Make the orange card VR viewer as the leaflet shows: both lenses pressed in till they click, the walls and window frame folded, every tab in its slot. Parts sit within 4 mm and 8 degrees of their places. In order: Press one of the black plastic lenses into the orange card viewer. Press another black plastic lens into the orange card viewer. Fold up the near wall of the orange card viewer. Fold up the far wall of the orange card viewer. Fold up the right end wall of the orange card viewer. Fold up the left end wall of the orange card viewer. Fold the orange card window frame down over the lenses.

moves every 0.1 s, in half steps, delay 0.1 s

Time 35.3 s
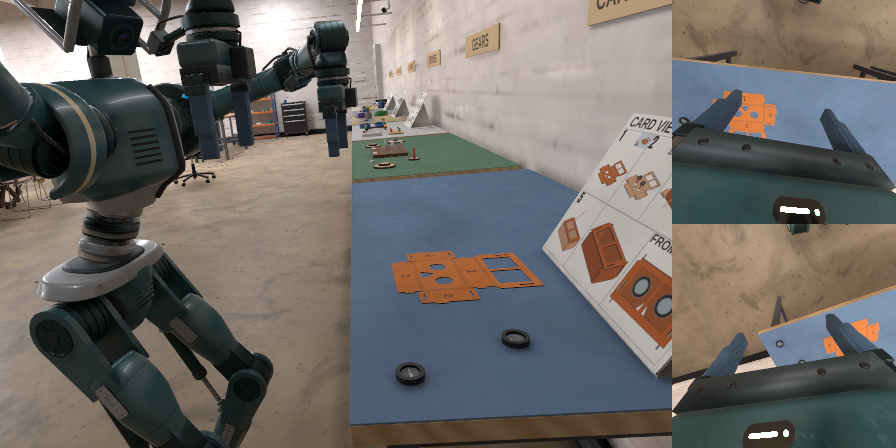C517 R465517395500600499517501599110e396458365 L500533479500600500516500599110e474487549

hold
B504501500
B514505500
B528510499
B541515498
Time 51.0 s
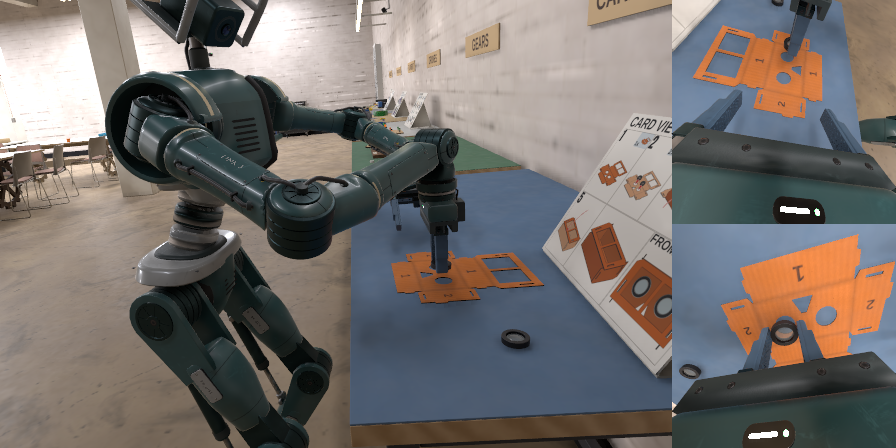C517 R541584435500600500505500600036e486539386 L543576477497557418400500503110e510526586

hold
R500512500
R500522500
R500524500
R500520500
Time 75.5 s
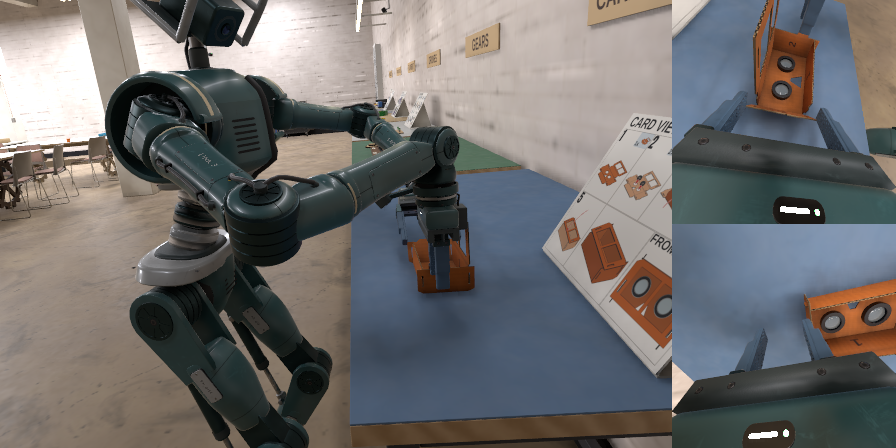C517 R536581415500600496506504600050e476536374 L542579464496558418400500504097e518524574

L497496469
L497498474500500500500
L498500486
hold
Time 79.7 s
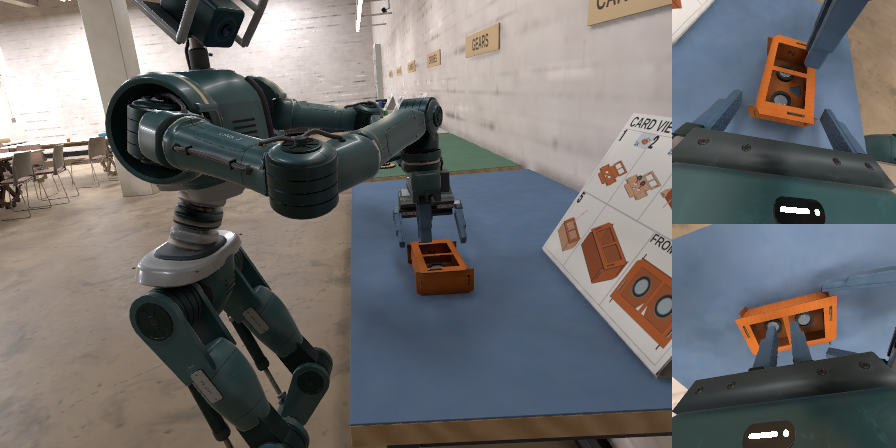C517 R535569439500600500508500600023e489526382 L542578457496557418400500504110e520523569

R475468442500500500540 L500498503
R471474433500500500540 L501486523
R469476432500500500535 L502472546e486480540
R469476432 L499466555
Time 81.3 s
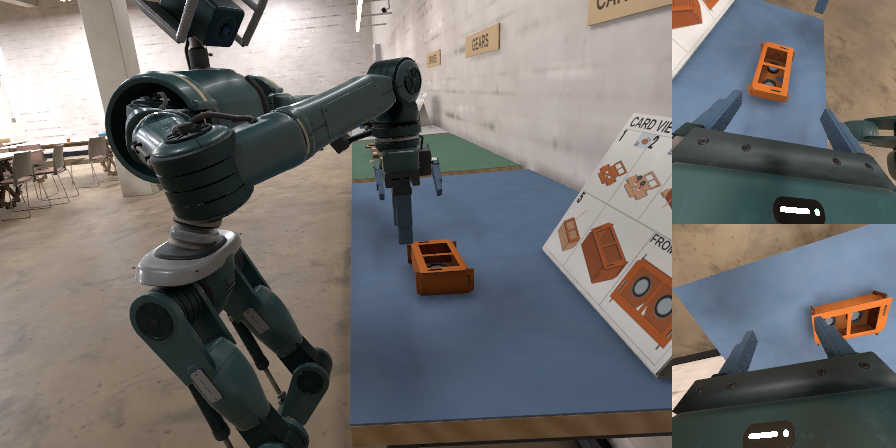C517 R522556408501600500508500600080e465518361 L535558478496558418400500504110e509511591

hold
hold
hold
hold
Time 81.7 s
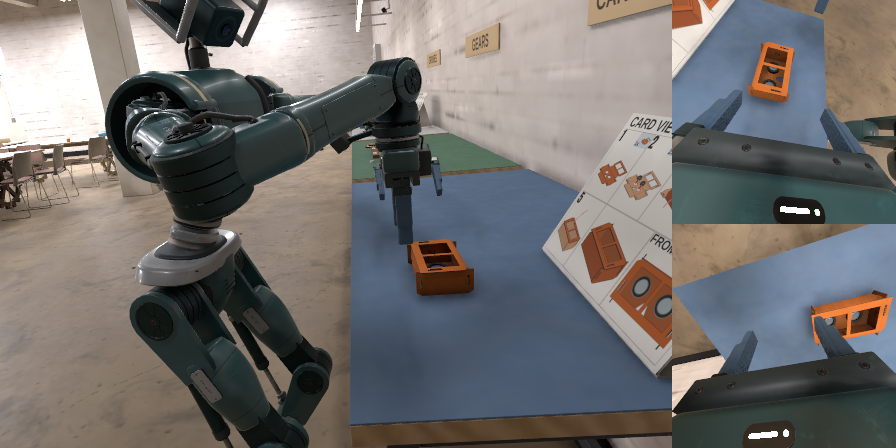C517 R522556408501600500508500600080e465518361 L535558478496558418400500504110e509511591

hold
hold
hold
hold
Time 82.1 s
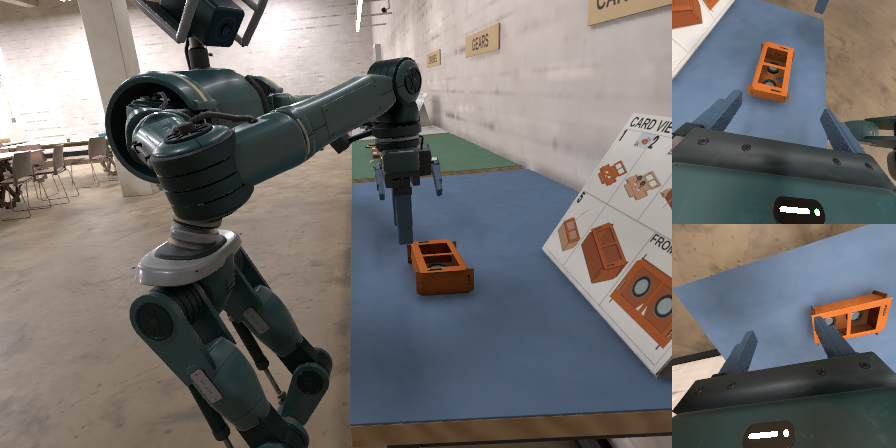C517 R522556408501600500508500600080e465518361 L535558478496558418400500504110e509511591

done
